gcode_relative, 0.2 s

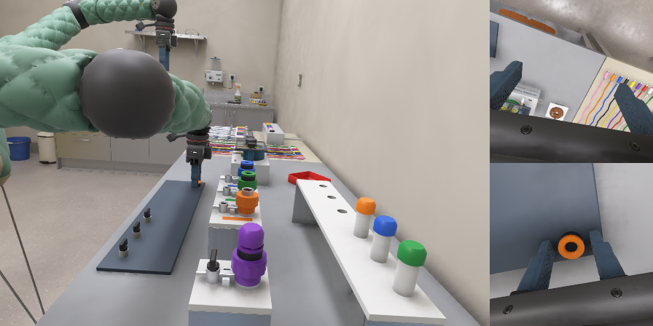R 688 122 24, 0 0 -100, 14 99 0, 43. L 556 417 367, 0 0 -100, 0 100 0, 110. Base. Camera 701 -782 335, 15 95 -26, 99 -13 7

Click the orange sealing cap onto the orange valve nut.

T1 G91 G1 X0.3 Y0.0 Z-0.5 A0.1 B0.0 C0.0 S3.5
